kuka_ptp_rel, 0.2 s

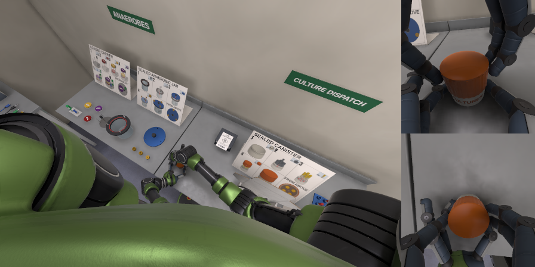R joints -56 5 78 23 -49 142, 314 186 872, 0 -1 -100, -10 -100 1, 58, tips 0 -37 145, 12 38 146, -12 38 146. L joints 59 -23 71 53 -96 -45, 310 185 839, 89 -31 -34, -38 -91 -16, 70, tips 0 34 147, 12 -75 147, -12 -33 151. Torso joints 803. Base. Camera 93 12 1789, 44 8 -89, 18 -98 0

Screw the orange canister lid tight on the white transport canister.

R: PTP_REL {A1 2.16, A2 3.19, A3 -4.09, A4 8.15, A5 -12.34, A6 -22.41}
R: GRIP(69.1)
R: SET_thumb({thumb_x 0.0, thumb_y -6.6, thumb_z 0.0})
R: SET_index({index_x 0.0, index_y 1.6, index_z 0.0})
R: SET_middle({middle_x 0.0, middle_y 3.4, middle_z 0.0})
L: GRIP(54.8)
